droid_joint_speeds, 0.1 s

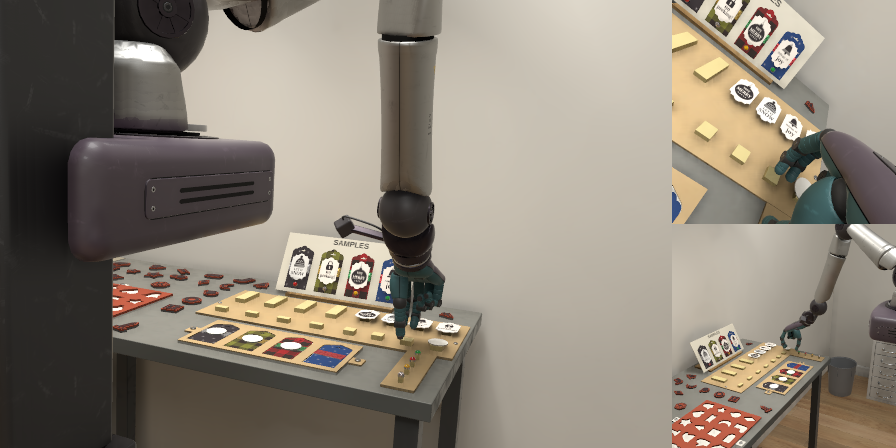R joints 30 66 9 100 -27 -22 -1, 558 -135 44, 2 1 -100, 100 2 2, 42, tips 15 18 124, 24 75 125, 7 76 125, -10 40 66, -21 39 60. Torso joints 833. Base. Camera -393 -373 348, 92 36 -15, 37 -93 6

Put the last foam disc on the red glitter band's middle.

[0.26, 0.20, 0.25, -0.39, -0.33, 0.30, 0.04, 0.56, 0.000, 0.000, 0.000, 0.000, 0.000, 0.000, 0.000, 0.000, 0.000, 0.000, 0.000, 0.000, 0.000, 0.000, 0.000, 0.000, 0.000, 0.000, 0.00]
